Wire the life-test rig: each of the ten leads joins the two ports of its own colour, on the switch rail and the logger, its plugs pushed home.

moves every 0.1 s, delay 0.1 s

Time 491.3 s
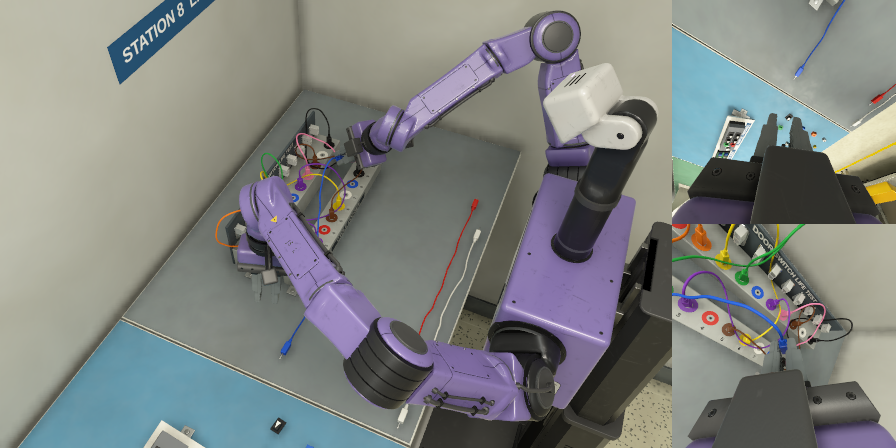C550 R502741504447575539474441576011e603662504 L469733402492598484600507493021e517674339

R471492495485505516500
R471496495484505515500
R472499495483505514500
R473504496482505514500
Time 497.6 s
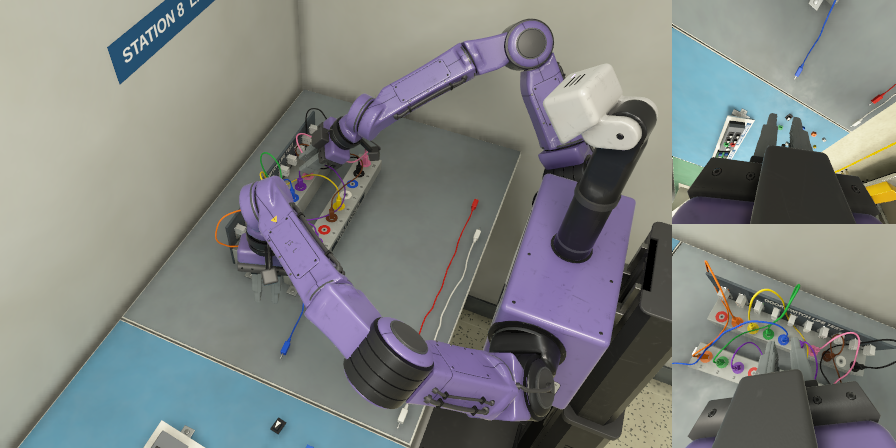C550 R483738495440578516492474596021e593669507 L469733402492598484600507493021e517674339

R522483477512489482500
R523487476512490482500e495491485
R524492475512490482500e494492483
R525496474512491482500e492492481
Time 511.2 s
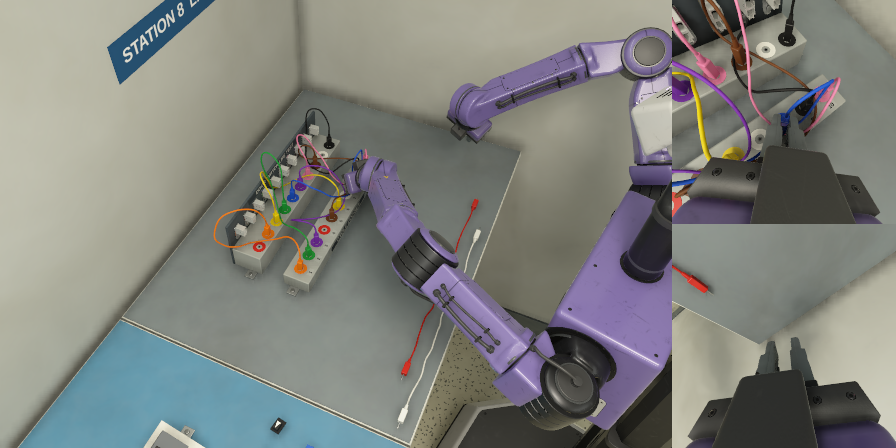C550 R581747532516582554430471565021e649671502 L511775518477572565594500534011e538708405

R498502502500500500500 L499510500
L499506500
L499502500
R498500501 L499499499
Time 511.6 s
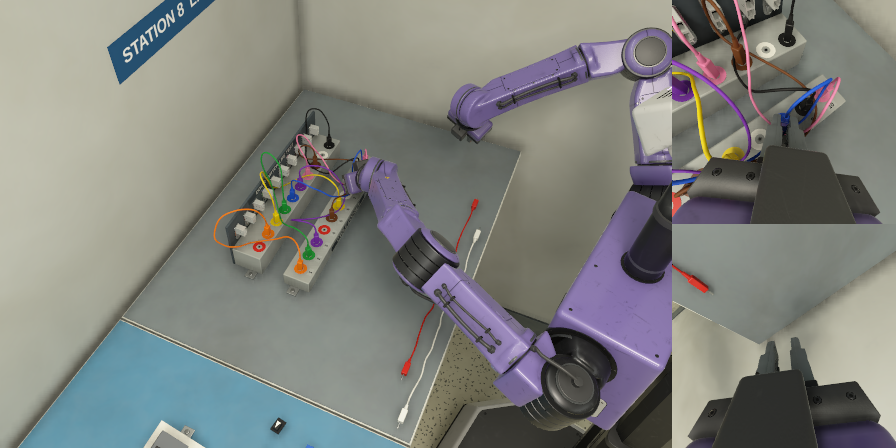C550 R581747532515582555430470565021e650671502 L511775518477573565594500534011e538707405

L499498499
hold
hold
L499498499500500501510
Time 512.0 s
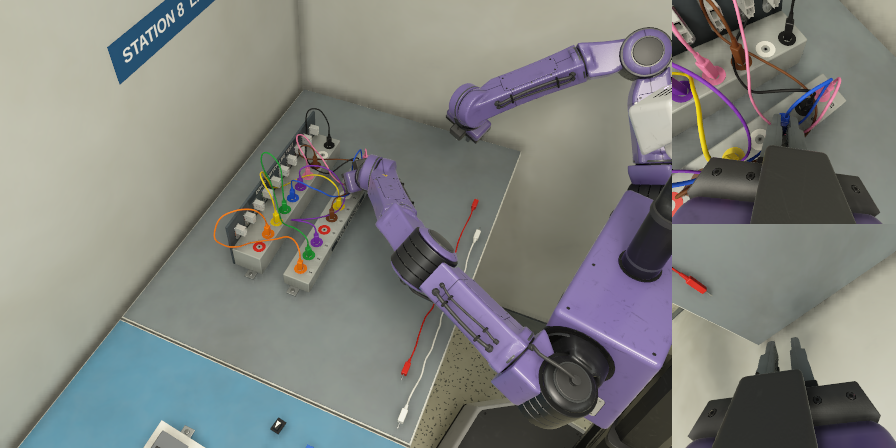C550 R580748532516582554430471565021e650671502 L511775518478574563594499534011e538707405

hold
hold
hold
hold
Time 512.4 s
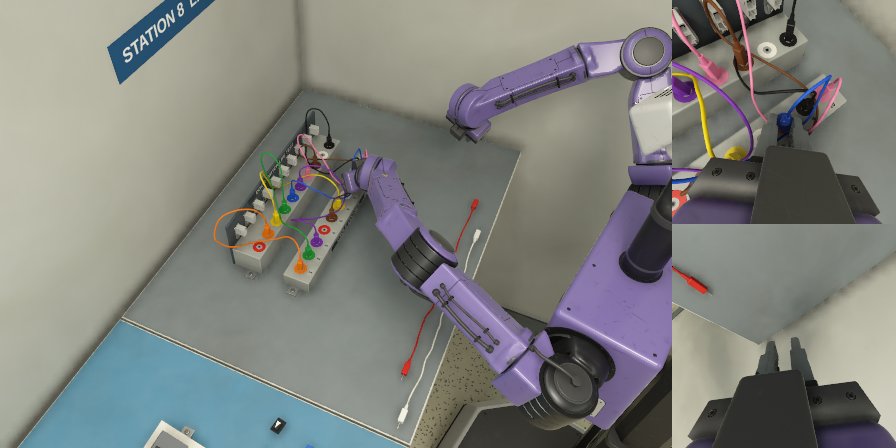C550 R580747532516582555430471565021e649671502 L511775517477574563594500534021e538707405

hold
R501500496501499499500 L501494499
R502501490501498497500 L501488499
R504504480503497493500 L501475496498500500500
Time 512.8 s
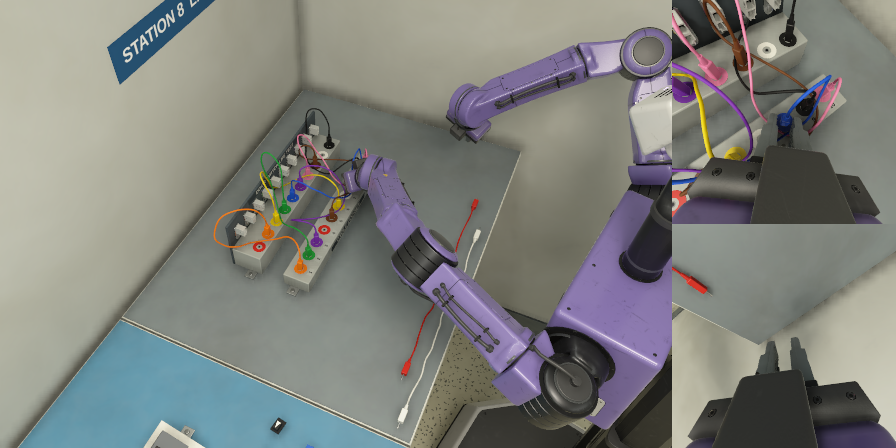C550 R580747532516582555429471564021e649670501 L511774518477574563594500534021e538706404

R506506470504496490500 L501464492496501500500
R507511461505494487500 L502453484493502500500
R508515456506492485500e471490479 L502449477491503500500e494471481
R509522455506492484500e464494478 L505451467488504500500e493469477
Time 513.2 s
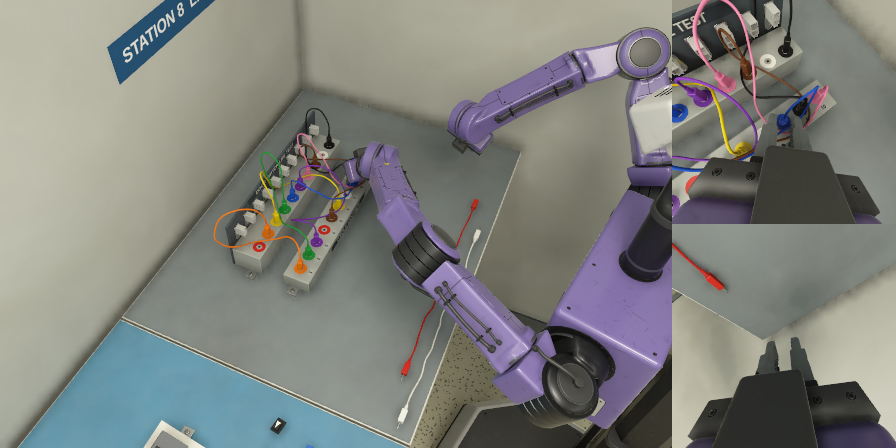C550 R582749524521578559424475560021e644667497 L511764515477576561594502533021e538700402

R510527458506492483500e459499477 L506456459486505500500e492469473
R510533463506492483500e455505477 L507464450484506500500e493468468
R509537470506492484500e453511479 L508471443484506500500e493469465
R508539479505492485500e456517484 L509480438483505501500e493471463
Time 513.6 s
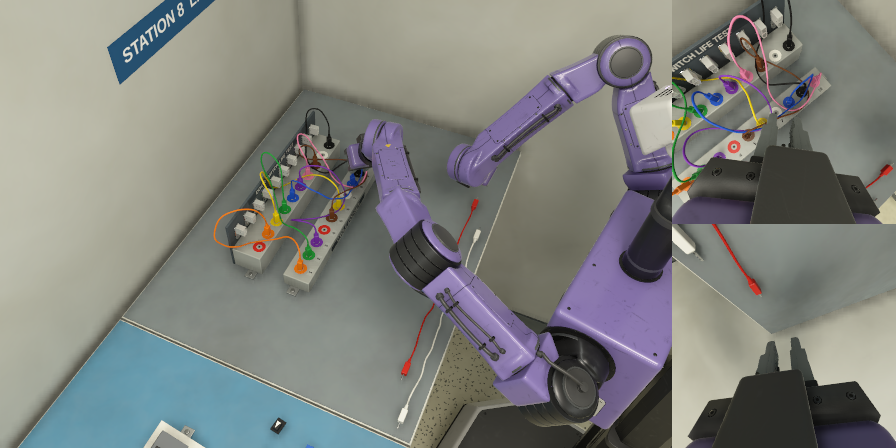C550 R586759508530567568414489549021e627667487 L513747500480585548596507527021e535686390

R506537487504494488500e461520488 L509487435483505501500
R505529495503495491500e472518494 L510493434483505501500
R503520499502497495500 L510497433483506500500
R502510501 L510501432482506500500
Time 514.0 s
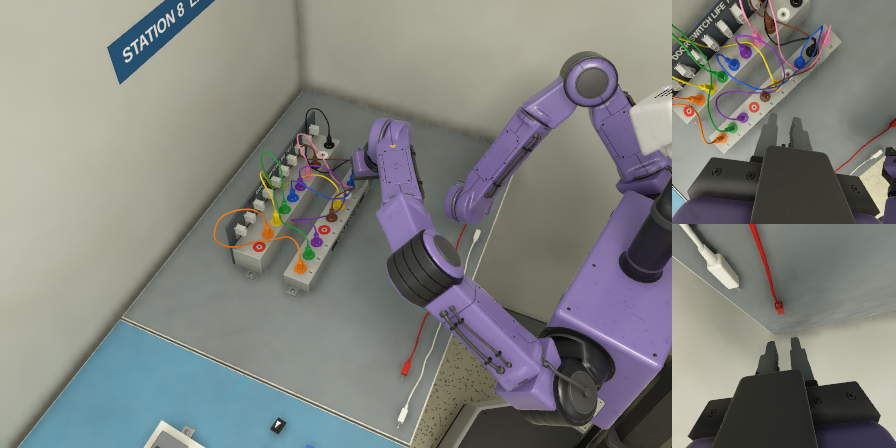C550 R588771503534558574409499542021e616673483 L517742478481593533597513519021e533678376

R501504500 L510504432482506500500
R501501500500500500500 L510506432482505500500
L509508432483505500500e500490465
R500500500 L509509432483505500500e500492466
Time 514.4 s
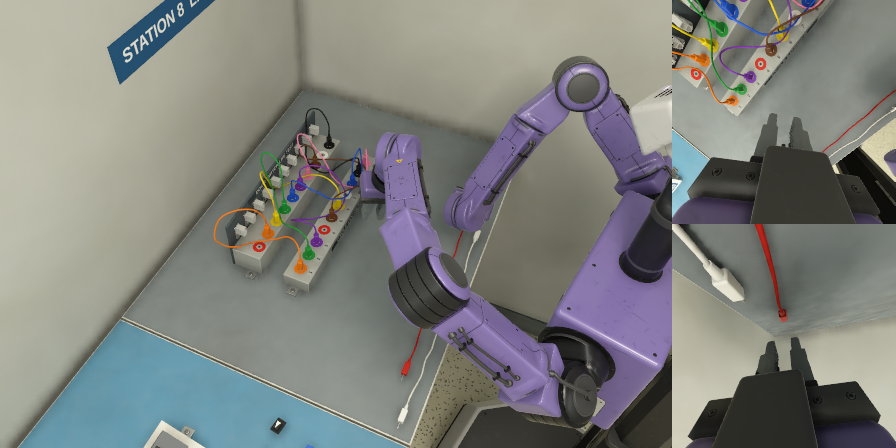C550 R588773503534558575409500541021e615674483 L520743458482597517598516510021e533673366

L509510433483505500500e500494467
L509510438484505500500e502495471
L508509446485504500500e503496475
L506507459489503500500
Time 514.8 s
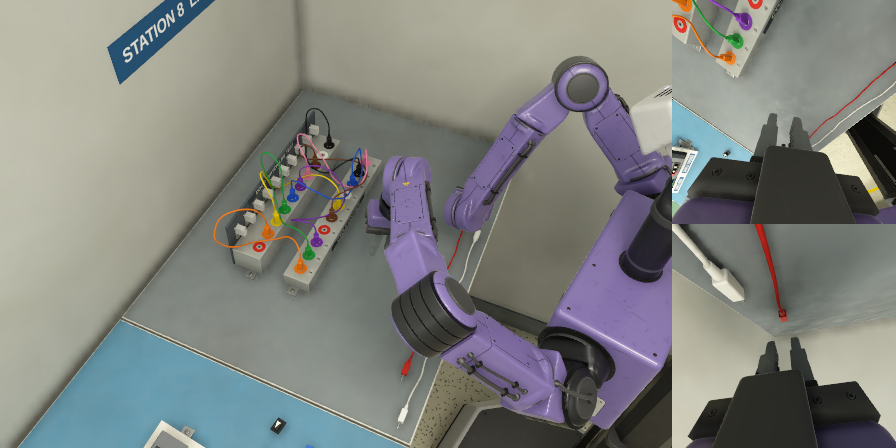C550 R588773503534557575409500542021e615674483 L523746436482598500598518501021e533671354

L504505472492502500500
L502503485
L500501493497501500500
L500501498
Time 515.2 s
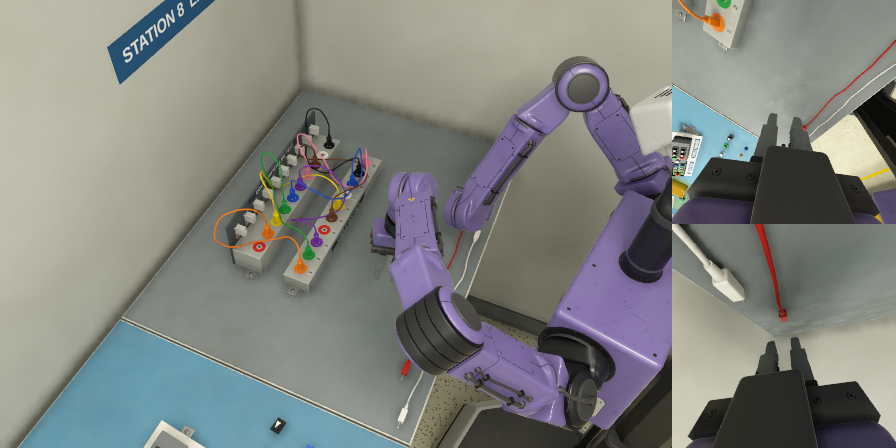C550 R588773503534557574409500542021e615674483 L524747424482598491598518496021e534670349

hold
hold
hold
R500505502
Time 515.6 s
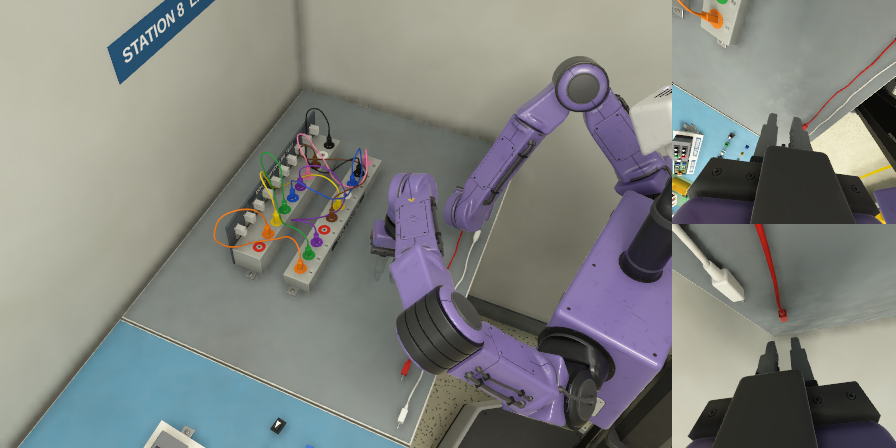C550 R588773503534557574409500542021e615674483 L524748424482598490598518496021e534670349

R501511504
R501519508500501499500
R502524511
R502525511
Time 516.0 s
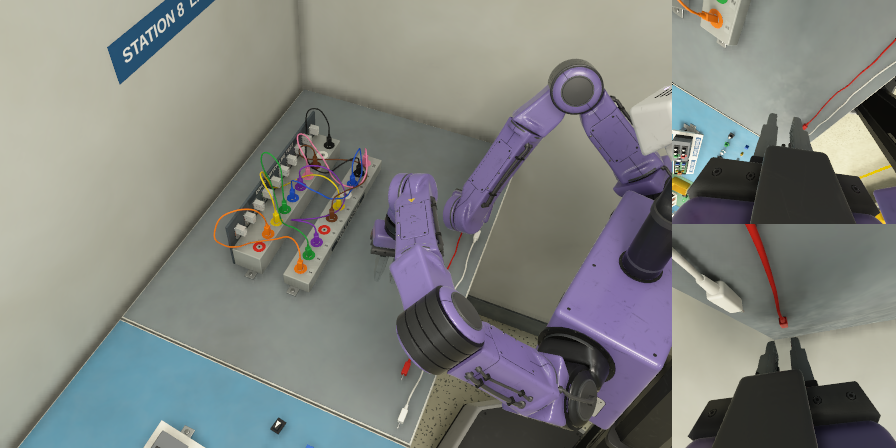C550 R588777505535557574409500542021e613676484 L524748424482598490598518496021e534670349

R502521509e493516509
R501515506
R501509504
R501505502
